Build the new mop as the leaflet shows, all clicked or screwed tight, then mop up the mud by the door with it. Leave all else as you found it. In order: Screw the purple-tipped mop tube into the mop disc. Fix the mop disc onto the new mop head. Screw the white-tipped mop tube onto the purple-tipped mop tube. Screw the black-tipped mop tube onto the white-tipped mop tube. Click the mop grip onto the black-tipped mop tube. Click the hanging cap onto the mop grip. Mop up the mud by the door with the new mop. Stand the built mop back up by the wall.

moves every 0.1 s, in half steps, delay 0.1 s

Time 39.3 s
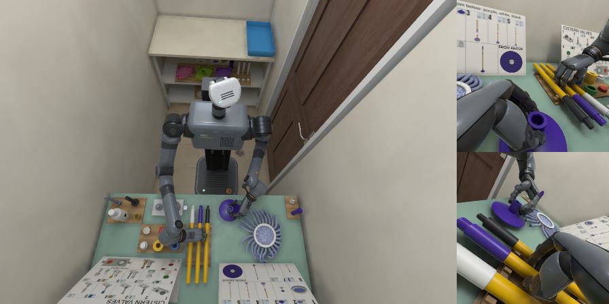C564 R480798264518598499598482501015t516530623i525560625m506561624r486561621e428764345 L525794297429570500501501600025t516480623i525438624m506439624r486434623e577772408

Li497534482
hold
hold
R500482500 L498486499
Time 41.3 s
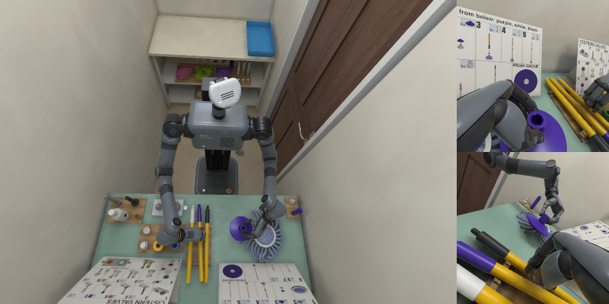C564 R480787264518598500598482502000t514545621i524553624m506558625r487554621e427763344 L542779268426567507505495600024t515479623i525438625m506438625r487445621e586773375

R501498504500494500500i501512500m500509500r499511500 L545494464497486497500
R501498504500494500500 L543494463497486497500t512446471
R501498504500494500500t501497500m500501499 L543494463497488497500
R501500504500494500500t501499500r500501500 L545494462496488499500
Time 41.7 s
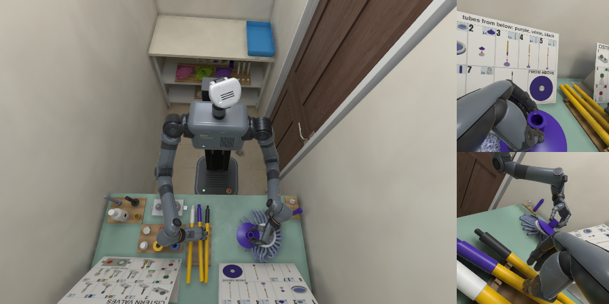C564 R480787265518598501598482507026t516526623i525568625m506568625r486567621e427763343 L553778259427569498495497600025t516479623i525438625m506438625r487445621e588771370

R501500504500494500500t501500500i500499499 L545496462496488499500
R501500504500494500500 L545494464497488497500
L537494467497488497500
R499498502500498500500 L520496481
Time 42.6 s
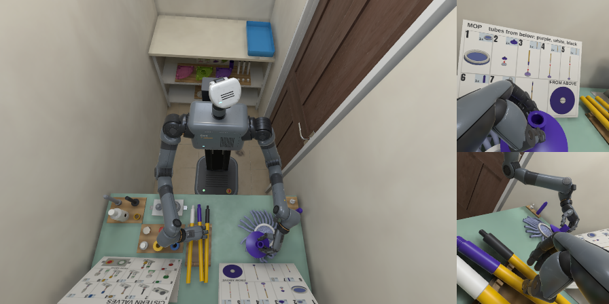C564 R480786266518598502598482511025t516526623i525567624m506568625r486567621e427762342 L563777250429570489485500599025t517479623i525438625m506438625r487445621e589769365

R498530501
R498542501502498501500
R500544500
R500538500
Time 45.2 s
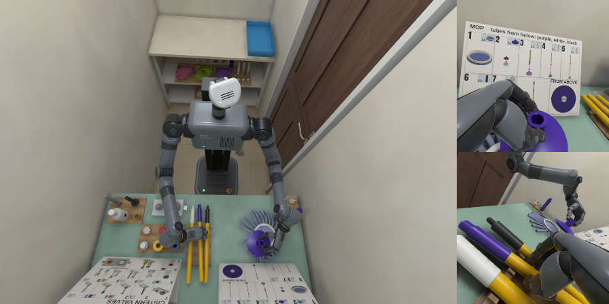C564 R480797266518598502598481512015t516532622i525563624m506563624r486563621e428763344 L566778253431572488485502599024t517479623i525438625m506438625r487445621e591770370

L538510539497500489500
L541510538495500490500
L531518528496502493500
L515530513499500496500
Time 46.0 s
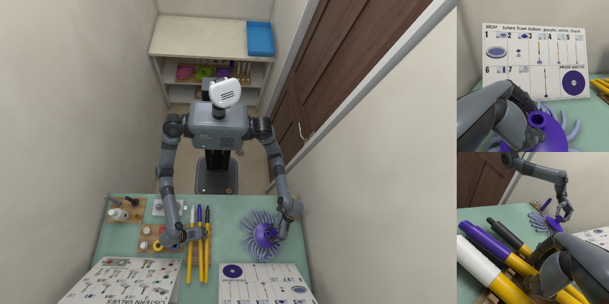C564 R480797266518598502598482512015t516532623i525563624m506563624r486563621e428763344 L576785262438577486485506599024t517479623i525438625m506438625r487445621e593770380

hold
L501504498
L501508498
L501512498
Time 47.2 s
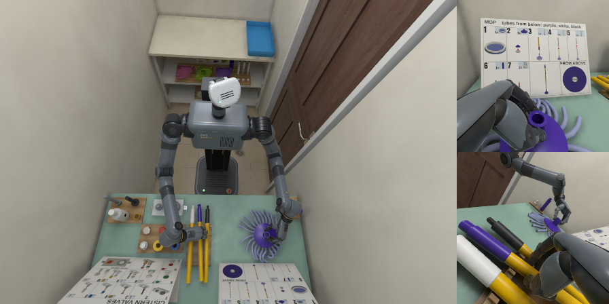C564 R480797266518598502598482512015t516532623i525563624m506563624r486563621e428763344 L576790262439578485485508599024t519479623i525437625m506439625r487446620e592770380

L502532501
L501536502t506445470i497534482m500518491
L501536502
L502538501
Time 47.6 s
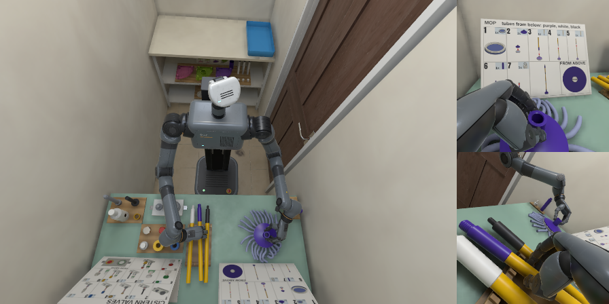C564 R480797267518598502598482512015t516532623i525563624m506563624r486562621e428763343 L576790262439577484486509599024t519479623i525437625m506439625r487446620e592770380

hold
hold
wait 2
L503536503
hold
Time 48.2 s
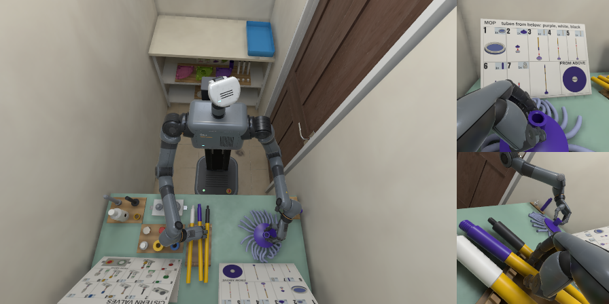C564 R480797267518598502598482512015t516532623i525563624m506563624r486562621e428763343 L576790262439578484486509599024t519479623i525437625m506439625r487446620e592770380

L502534501
hold
L502536501
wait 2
R501482496
R501460496
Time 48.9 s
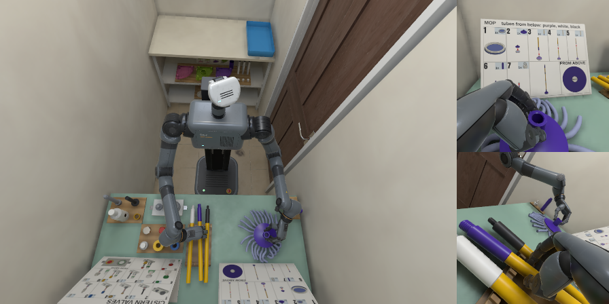C564 R480797267518598502598482512015t516532623i525563624m506563624r486562621e428763343 L576790262439578484486509599024t519479623i525437625m506439625r487446620e592771380

R504448495
R506444494500502500500
R511426493496508501500
R514406494491514501500
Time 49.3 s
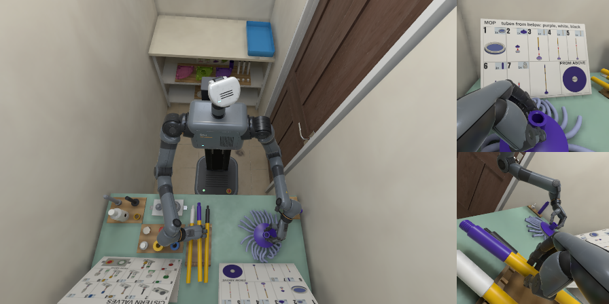C564 R480785267518598501598482511015t517532623i525563624m506563624r486562621e427762342 L576790262439578484486508599024t519479623i525437625m506439625r487446620e592771380

R518396495489518503500m500482491
R522396496487518502500e502496492
R525396495481518500500e507496490
R529398494477520501500
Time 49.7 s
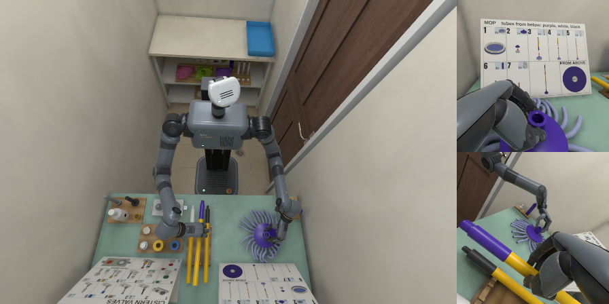C564 R483762267516598489599484500015t517532623i525563624m506563624r486562621e427761341 L576790262439578484486508599024t519479623i525437625m506439625r487446620e592771380

R533408495474520503500
R537422497472518504500
R543438496468518503500
R548454494466516502500
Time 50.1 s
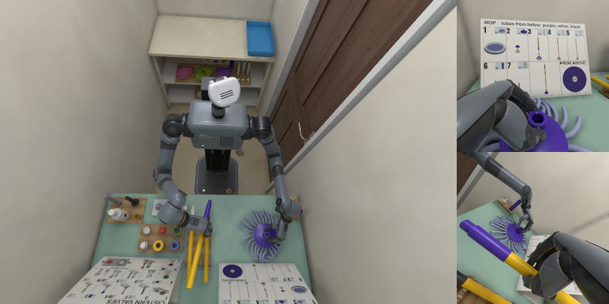C564 R489744266512595470598484490015t517532623i525563624m506563624r486562621e427759338 L576790262439578484486508599024t519479623i525437625m506439625r487446620e592771380

R552470493465514504500
R556480494465512506500
R562492494465510506500e520512508
R567500493465506506500
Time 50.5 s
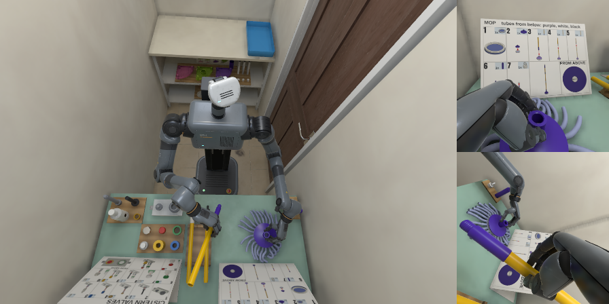C564 R500735266504582443597483483015t517532623i525563624m506563624r486562621e431761339 L576790262439578484486508599024t519479623i525437625m506439625r487446620e592771380

R571508493463502505500
R573512493463498505500
R577516494463494505500
R580516493463490505500
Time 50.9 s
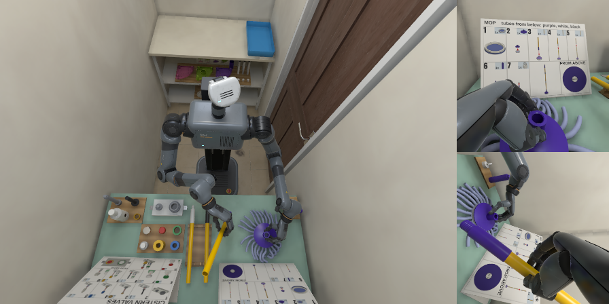C564 R515736265501564423598483486015t517532623i525563624m506563624r486562621e434763341 L575790262439578484486508599024t519479623i525437625m506439625r487446620e592770380

R580518493465484504500
R578516492468480503500
R576516492470478503500
R574516491472476502500
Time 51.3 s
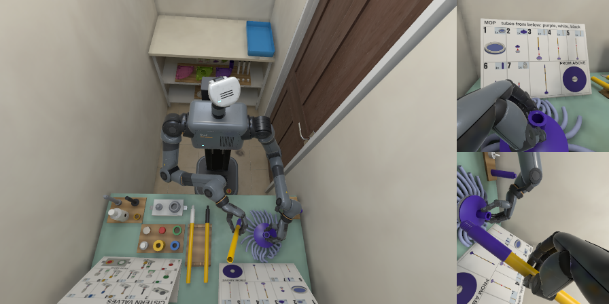C564 R531738264509542410599484502015t517532623i525563624m506563624r486562621e437764341 L576790262439578484486508599024t519479623i525437625m506439625r487446620e592770380

R572514491475474501500
R568512490477470501500e503488482
R564512490479468502500e497480474
R559512491481468500500e490470464
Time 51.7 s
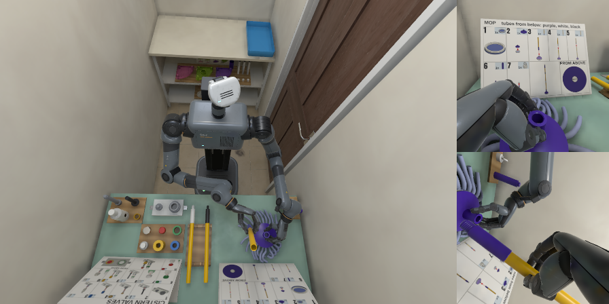C564 R546739264527524407596488525015t517532623i525563624m506563624r486562621e438762338 L576790262439578484486508599024t519479623i525437625m506439625r487446620e592771380

R557512492484466499500
R553512491484466499500
R551512491483466501500
R549514492485464502500
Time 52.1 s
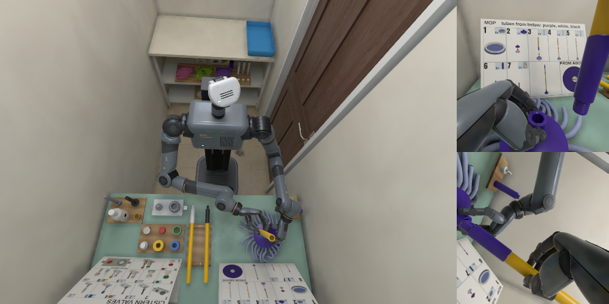C564 R557740264546513412589492546015t517532623i525563624m506563624r486562621e436755331 L576790262439578484486508599024t519479623i525437625m506439625r487446620e592771380

R545516491487464500500
R541516490487464500500
R538518491487464502500
R535516490489468503500
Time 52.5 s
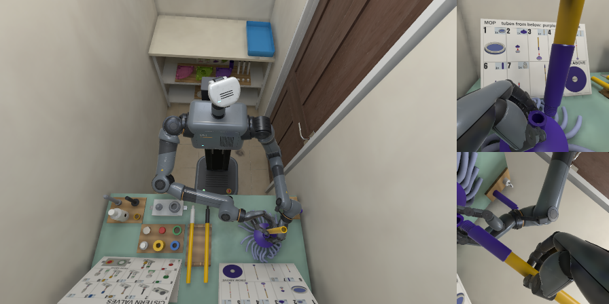C564 R568742265570502429571500570015t517532623i525563624m506563624r486562621e437733315 L576790262439578484486508599024t519479623i525437625m506439625r487446620e592771380

R522512490493480502500
hold
hold
hold
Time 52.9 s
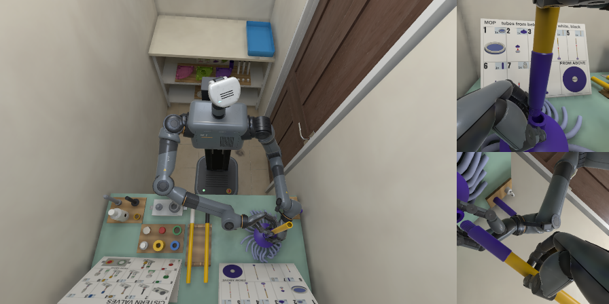C564 R572744265578499438562504578015t517532623i525563624m506563624r486562621e441727312 L576790262439578484486508599024t519479623i525437625m506439625r487446620e592771380

hold
hold
R504504493
R507506490
R510508488
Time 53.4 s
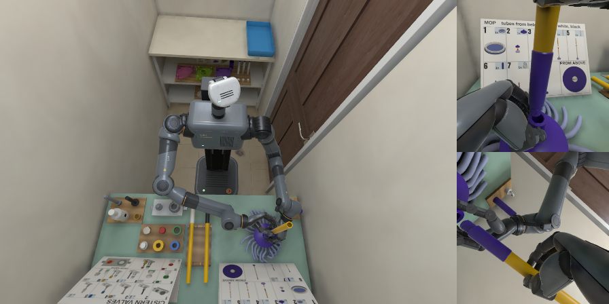C564 R571744264578500438562504578015t517532623i525563624m506563624r486562621e441727312 L576790262439578484486508599024t519479623i525437625m506439625r487446620e592771380

hold
hold
hold
R497512491504500499500
R491518489509500499500
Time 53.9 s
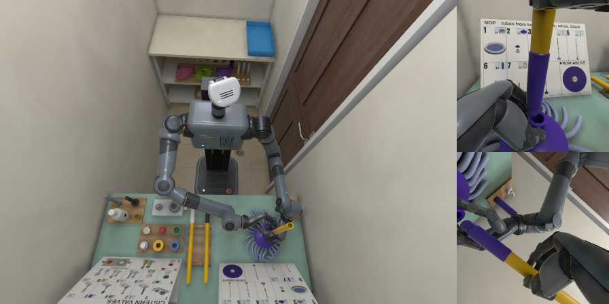C564 R572744264578500438562504578015t517532623i525563624m506563624r486562621e441727312 L576790262439578484486508599024t519479623i525437625m506439625r487446620e592771380

R488522486509500497500
R490520486509498497500
hold
R502508492502500499500
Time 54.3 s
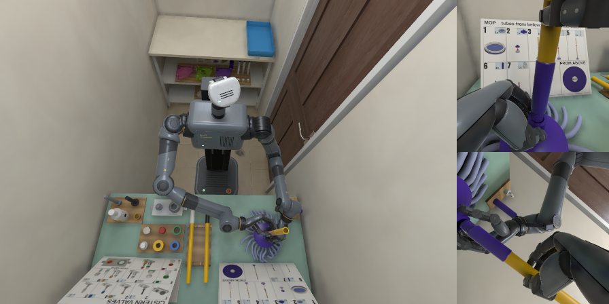C564 R569747263579502438562498579015t517532623i525563624m506563624r486562621e440728313 L576790262439578484486508599024t519479623i525437625m506439625r487446620e592771380

hold
hold
hold
R505506491t509548470m500482490
R505506489
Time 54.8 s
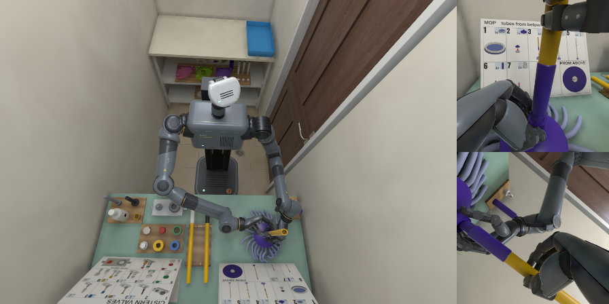C564 R569748262579501438562497578015t517532623i525563624m506563624r486562621e440728313 L576790262439578484486508599024t519479623i525437625m506439625r487446620e592771380

R505510489
R506514494
R506516495
R506516495
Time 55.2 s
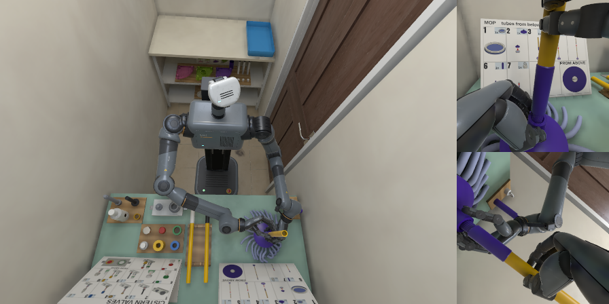C564 R569749262579501438562497578015t517532623i525563624m506563624r486562620e441729313 L576790262439578484486508599024t519479623i525437625m506439625r487446620e592771380

R506516494
R506516494
R504504495
hold
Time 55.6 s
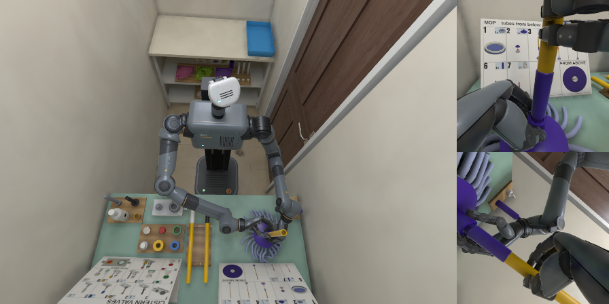C564 R569751262579501438562497579015t517531623i525563624m506562624r486562620e442730313 L576790262439578484485508599024t519479623i525437625m506439625r487446620e592771380

R507504492
hold
hold
hold
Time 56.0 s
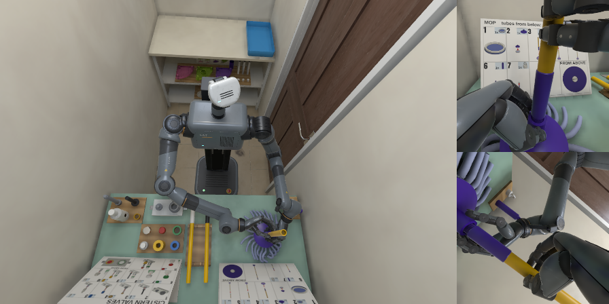C564 R569751262579501438562497578015t517531623i525563624m506563624r486562620e441729313 L576790262439578484486508599024t519479623i525437625m506439625r487446620e592771380

Rt507544476i498474488m500485493r500494498
R506510494t502520493i499489496m500493497r500497499
R513534491501500496500t500499500i500501500m500501500r500501500
R519562487500500494500
R522584484500500494500t502500500i500502500m500502500r500502500
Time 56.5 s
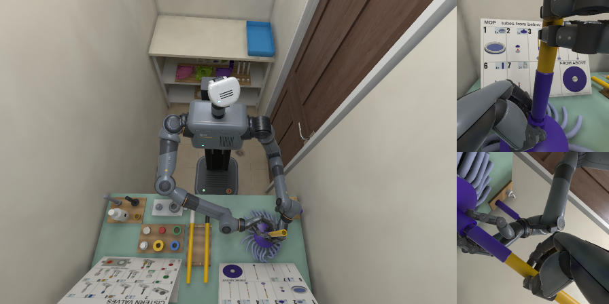C564 R570754262579499438562496579019t515528623i525564624m506563624r486563621e445733315 L576790262439578484485508599024t519478623i525436625m506438625r487446620e592771380

R519574481500502494500t501499500i500502500m500502500r500502500
R492548470501502496500t501496500i500505500m500505500r500505500
R470524461t500490500i501511500m500510500r499510500
R477512453t500488500i501513500m500513500r499509500
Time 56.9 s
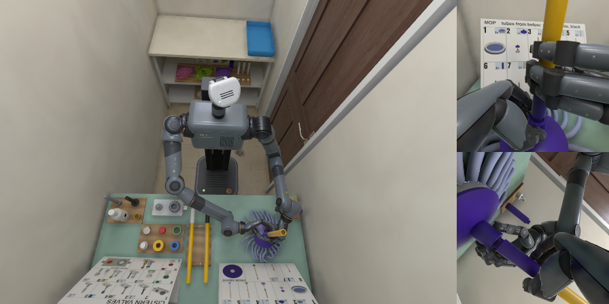C564 R571765258578495438562494579026t517527623i526570624m506568624r485569621e451738317 L575790262439578484486509599024t519478623i525436625m506438625r487446620e592771380

R492510450i501509500m500510500r499508499
R510508453i500504500m500506500
R521506458i500499500m500503500 L503536503
R528504463i499495500m500498500r500499500
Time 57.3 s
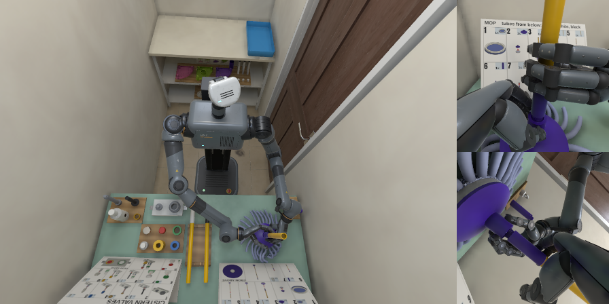C564 R571766251579496438561494579052t516516623i527588624m506582624r484581621e460736317 L576790262439578484485508599024t519477623i525435626m506438625r487446620e592771380

R531504468i499492500m500496500r500498500e570488511
R531504474i499492501e570488517 L503536505
R527510479501502502500i499491501r500498500e570492524
R523510480e573492529
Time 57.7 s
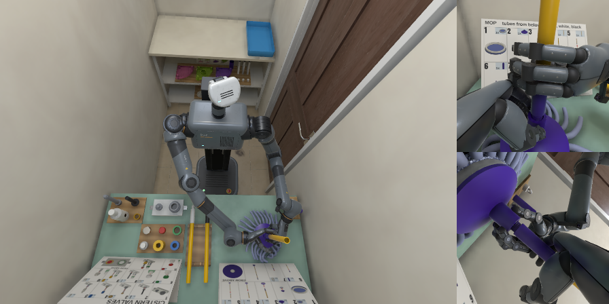C564 R577766248579496438561493579049t516516623i527583624m506578624r485579621e474734321 L576790262439577484485508599024t520476622i525434626m506437625r487446620e592770380

R527502485498502501500i499494500e562484523
R527498485496504501500e540484514 L496538505
L496540505
Ri500504501 L496540505
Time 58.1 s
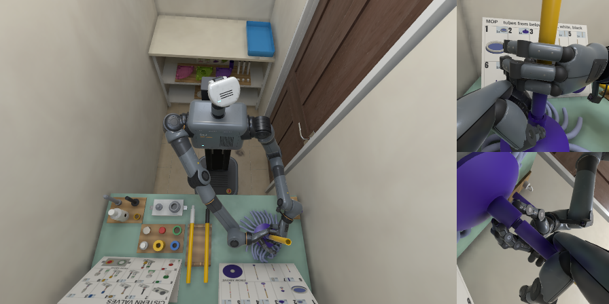C564 R582765247579496438561493579043t516516623i526573624m506578624r485578621e482732323 L576790262437576484485508599024t520476622i525433626m506437625r487445620e592771380

Ri500505501
Ri501506501 L497540503
R505510491i501506500
R493534489503506505500i501507500
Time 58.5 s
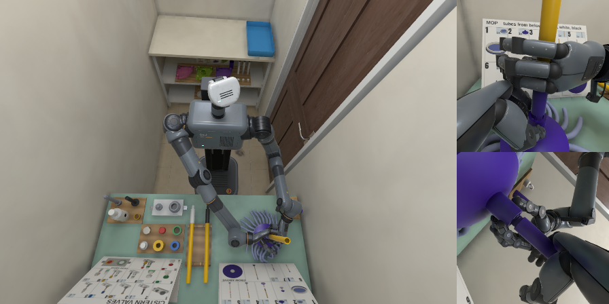C564 R582765247578495438562493578044t516516623i526575625m506578624r485578621e482732323 L576790262438576484485509598024t520476622i525433626m506436625r487445620e592771380

R493532504503510505500i501508500e434462450
R497514522498510506500e407450436
R501508530493506504500i501507500 L500540500
R495510538493506502500i501509499 L501542498
